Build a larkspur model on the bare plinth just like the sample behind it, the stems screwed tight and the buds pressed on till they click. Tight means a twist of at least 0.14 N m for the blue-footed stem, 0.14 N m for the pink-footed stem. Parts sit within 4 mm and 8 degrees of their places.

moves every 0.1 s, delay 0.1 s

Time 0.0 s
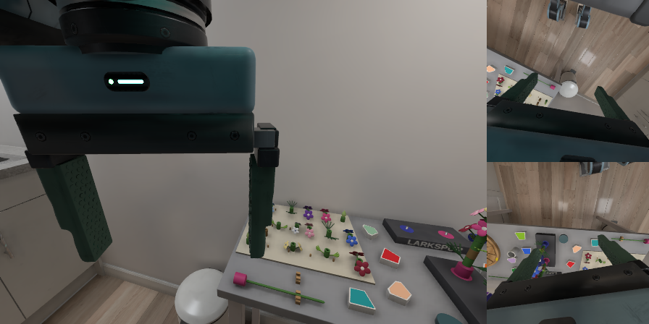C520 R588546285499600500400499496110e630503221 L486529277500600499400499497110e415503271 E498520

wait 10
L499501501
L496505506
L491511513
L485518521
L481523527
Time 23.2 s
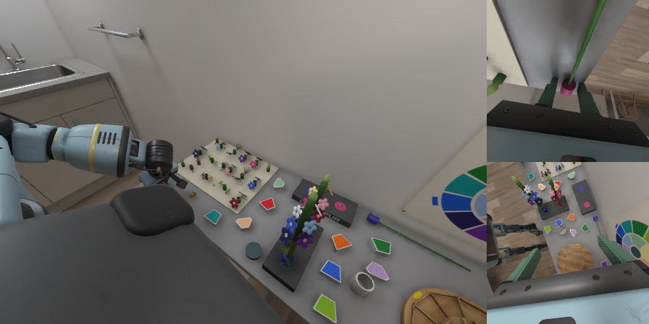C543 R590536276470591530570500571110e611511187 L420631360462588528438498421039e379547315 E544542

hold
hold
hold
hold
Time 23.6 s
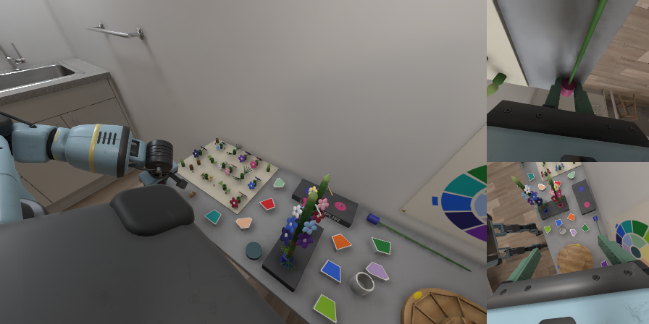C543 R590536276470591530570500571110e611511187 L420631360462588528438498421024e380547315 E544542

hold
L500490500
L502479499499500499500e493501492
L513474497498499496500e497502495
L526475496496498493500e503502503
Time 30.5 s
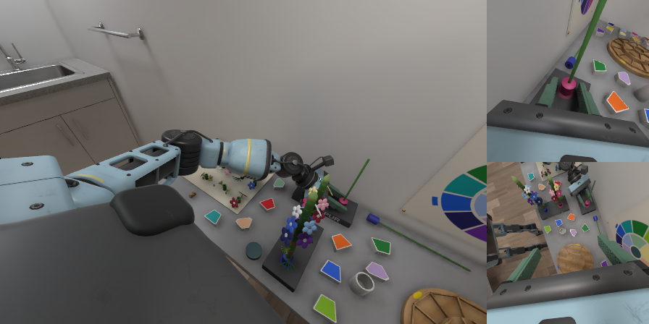C543 R590536276470591530570500571110e611511187 L575622334582548469465498406038e456572341 E544542

L473484510500501500486
L475480509503504502500e479479508
L481477505506507504500
L491476502509510506500
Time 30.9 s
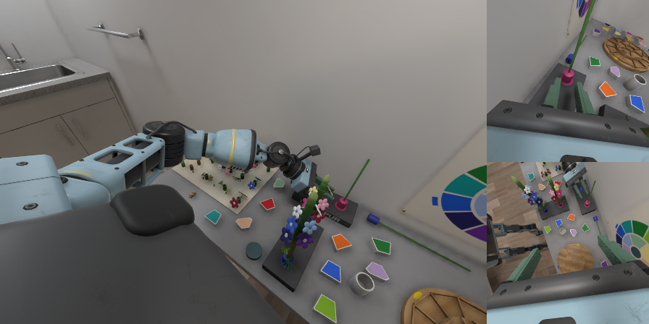C543 R590536276470591530570500571110e611511187 L565614338580550467462501408024e447564344 E544542

L498479498510512507500
L501479497511512508500
L501480498511512508500
L501479498512513508500
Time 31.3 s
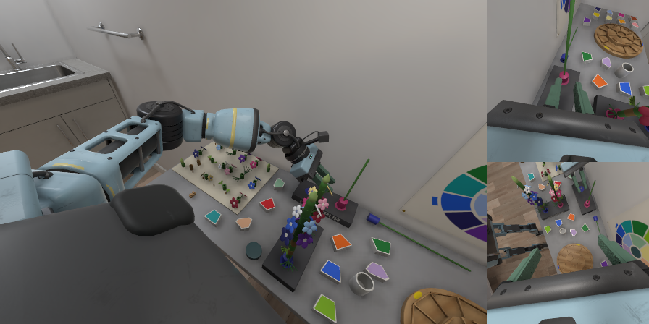C543 R590536276470591530570500571110e611511187 L564605337568563463446509416024e452554345 E544542

L500480498512512509500
L501479498512512509500
L501480499511512508500
L501481499511513508500
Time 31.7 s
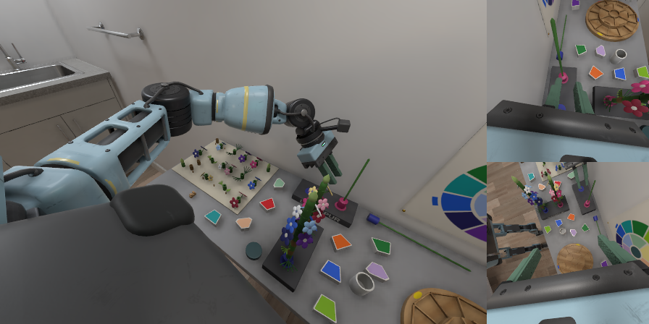C543 R590536276470591530570500571110e611511187 L564596337552577464430515430024e460544345 E544542

L501481499511513508500
L502480499511512508500
L503481499511512508500
L503481498511512508500
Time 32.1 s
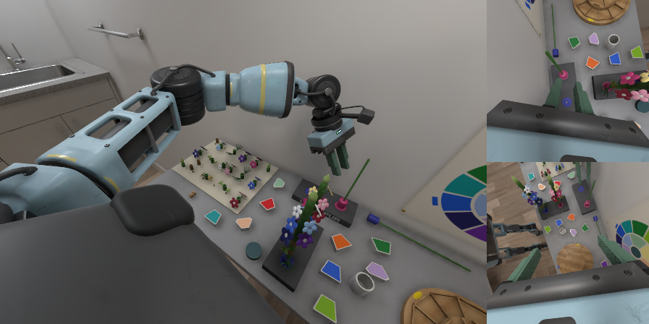C543 R590536276470591530570500571110e611511187 L565587337536588469416516448024e469536342 E544542

L504482498511512508500
L505482499512513508500
L506483499512513509500
L508484499511512509500
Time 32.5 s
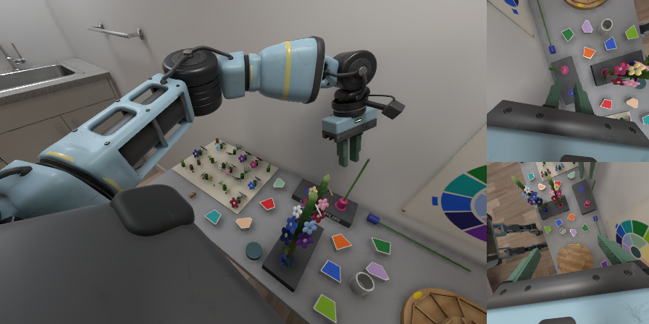C543 R590536276470591530570500571110e611511187 L566579336520596480406513467024e480528337 E544542

L510486498511512509500
L514488497511512508500
L516491496510511508500
L516495496508508507500
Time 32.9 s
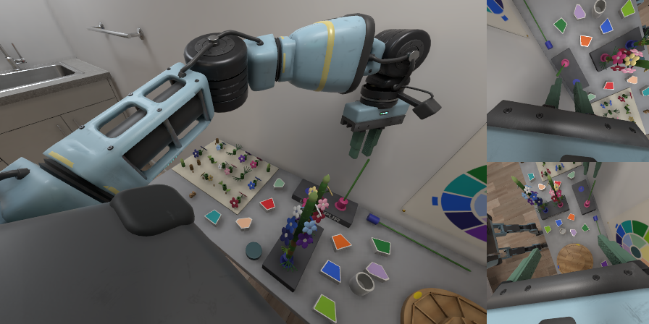C543 R590536276470591530570500571110e611511187 L572574335505600493401504486024e494523327 E544542

L513498497506506505500
L507500499
hold
L500501500
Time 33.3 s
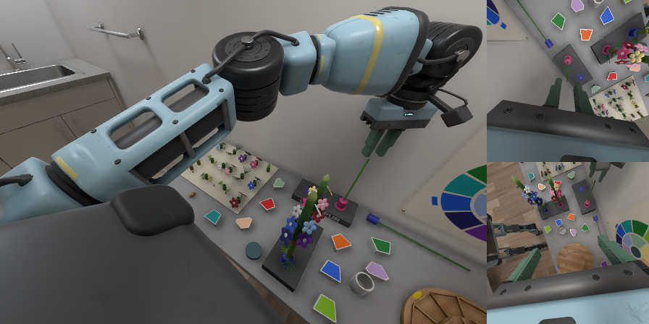C542 R590536276470591530570500571110e611511187 L576573334499600499400499494024e501523321 E544542

hold
hold
hold
hold
L501500500
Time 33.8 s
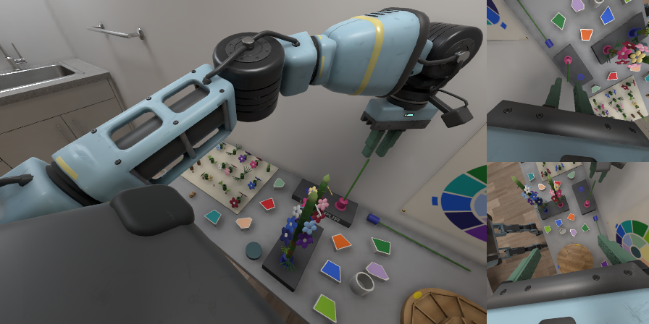C543 R590536276470591530570500571110e611511187 L576573334499600499400499494024e501523321 E544542

hold
hold
hold
L499508500500500500494
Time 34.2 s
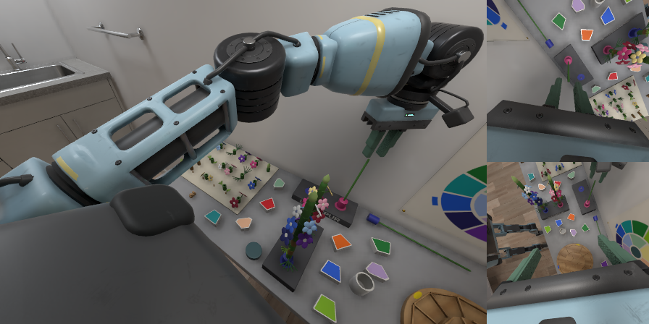C543 R590536276470591530570500571110e611511187 L576573334499600499400499494024e501523321 E544542

L499516501
L500520501
L500520501
L500518500
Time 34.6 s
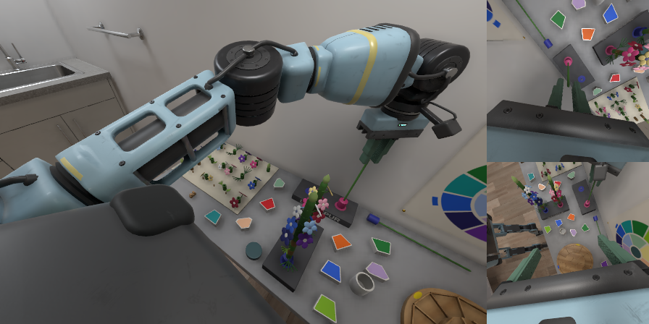C543 R590536276470591530570500571110e611511187 L576581334499600499400499494018e500527323 E544542

Re500500499 L500513500e500502501
L500506500
hold
L500500500
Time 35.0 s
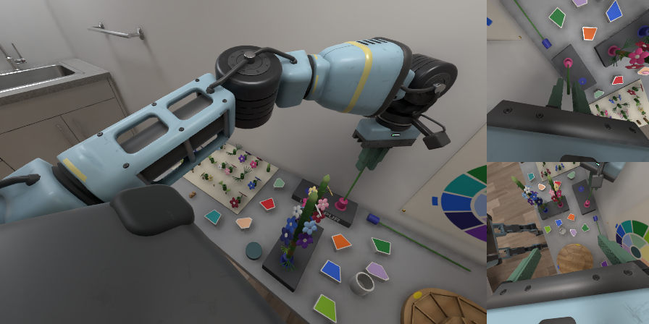C543 R590536276470591530570500571110e611511187 L576584334499600499400499494018e500527323 E544542

L500500500500500500482
hold
hold
hold
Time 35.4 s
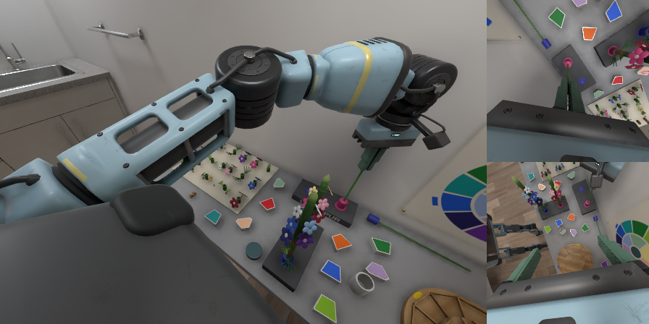C543 R590536276470591530570500571110e611511187 L576584334499600499400499494004e500528323 E544542

L500500500500513500500
L500500500500535500500
L500500500500550500500
L501500500500554500500
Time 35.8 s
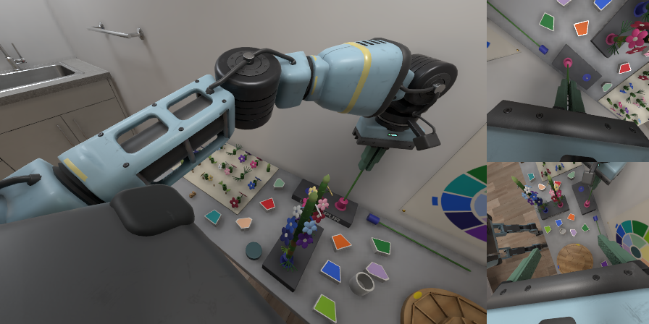C543 R590536276470591530570500571110e611511187 L576584334499600500407499537004e500528323 E544542

L501500500500555500500
L501500500500556500500
L501500500500544500510
L501500500500521500500
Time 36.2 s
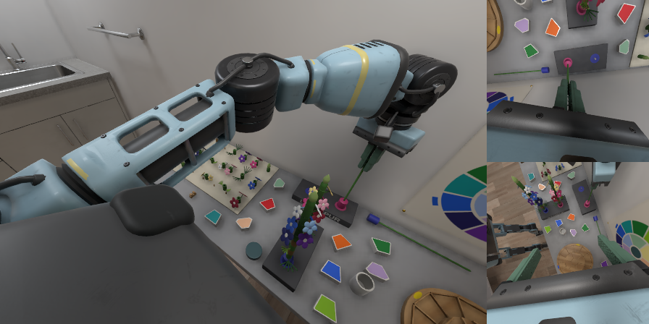C543 R590536276470591530570500571110e611511187 L576584334499600500458500591010e500530324 E544542

hold
hold
L499501500500487500500
L499500500500465500500
